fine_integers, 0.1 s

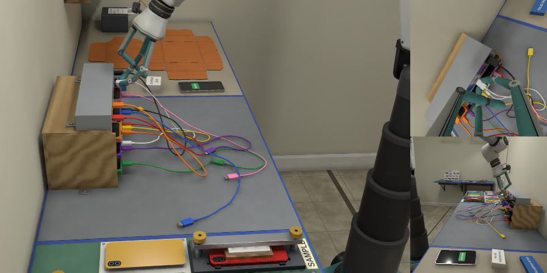R 637 -415 1036, 46 -17 -87, -82 29 -49, 41, tips 0 53 154, 13 7 198, -12 7 198. Base. Camera 1068 762 1596, -44 -74 -50, -87 48 5
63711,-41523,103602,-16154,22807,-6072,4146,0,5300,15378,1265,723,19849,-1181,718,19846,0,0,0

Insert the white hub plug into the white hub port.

64468,-41891,103754,-16122,22783,-6115,2646,0,5305,15378,-373,123,19302,443,98,19216,12,1,0
